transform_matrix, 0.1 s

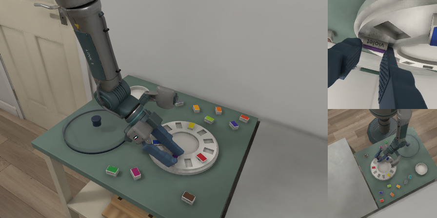R 383 -489 819, -19 -78 -59, 97 -25 1, 29. Base. Camera -96 -497 1336, 79 9 -60, 14 -99 4
matrix: 0.157 0.968 -0.194 0.383 0.572 -0.249 -0.782 -0.489 -0.805 0.012 -0.593 0.819; gripper: 0.029
base: 0.000 0.000 0.000

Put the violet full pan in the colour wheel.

matrix: 0.156 0.968 -0.194 0.383 0.572 -0.249 -0.782 -0.489 -0.806 0.011 -0.592 0.819; gripper: 0.044
